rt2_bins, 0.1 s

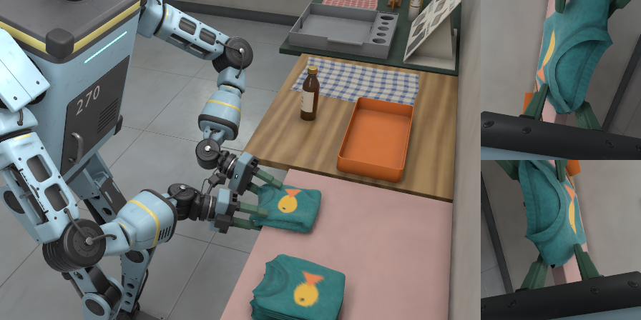R 509 11 803, 92 31 -26, 27 0 96, 42. L 509 131 803, 96 -10 -27, -28 0 -96, 42. Base. Camera 792 -902 1703, -28 75 -60, 94 35 0

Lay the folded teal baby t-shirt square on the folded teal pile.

0 127 128 130 128 128 128 157 128 128 130 128 128 128 158 128 128 128
